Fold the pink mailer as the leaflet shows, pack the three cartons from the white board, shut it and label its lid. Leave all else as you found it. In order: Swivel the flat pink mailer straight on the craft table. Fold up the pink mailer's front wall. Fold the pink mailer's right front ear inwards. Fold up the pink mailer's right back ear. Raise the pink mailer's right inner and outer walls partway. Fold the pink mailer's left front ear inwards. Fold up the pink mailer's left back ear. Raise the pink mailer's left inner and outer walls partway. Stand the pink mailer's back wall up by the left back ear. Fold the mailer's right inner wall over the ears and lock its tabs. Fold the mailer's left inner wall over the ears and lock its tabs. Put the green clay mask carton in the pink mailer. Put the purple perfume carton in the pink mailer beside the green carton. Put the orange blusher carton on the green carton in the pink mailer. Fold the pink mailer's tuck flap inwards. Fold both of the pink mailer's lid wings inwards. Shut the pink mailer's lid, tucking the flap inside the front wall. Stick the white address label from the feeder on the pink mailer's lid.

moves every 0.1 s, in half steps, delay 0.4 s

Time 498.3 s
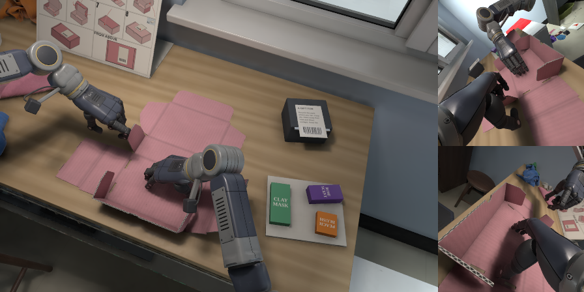C555 R485698352498600502407498535096t515489622i521606624m504607625r487607621l472604602e531667274 L442682381510599497406511534029t516483607i516423607m506456574r490460566l478461560e359616350

Rt501504501 L488558497495500487500
R499522498 L499532498
L502508499499500498500
Rm498499501
hold
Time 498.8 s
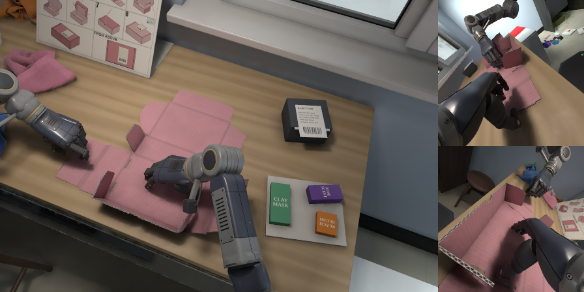C555 R485698352498600502406497535096t515489622i521606624m504606625r487607621l472604602e531667274 L421698374520598493409521535029t516483607i516423607m506456574r490460566l478461560e343627335

hold
hold
hold
Rm498499502
hold
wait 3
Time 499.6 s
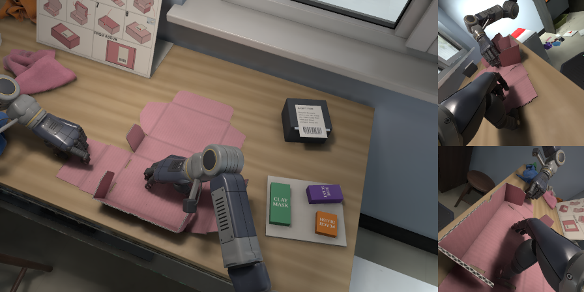C555 R485698352498600502406497535096t515489622i521606624m504606625r487607621l472604602e531667274 L421700374521597492409523535029t516483607i516423607m506456574r490460566l478461560e344631335

hold
hold
hold
hold
Rt500504501
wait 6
Rm498500501
hold
Rt500503500
hold
hold
hold
Rm497499502
hold
hold
hold
L499508503
L499514503498502501500
L502510499
L507506497500500500500
L511506495t499501500
Rm498499501 L513504495
L511492495
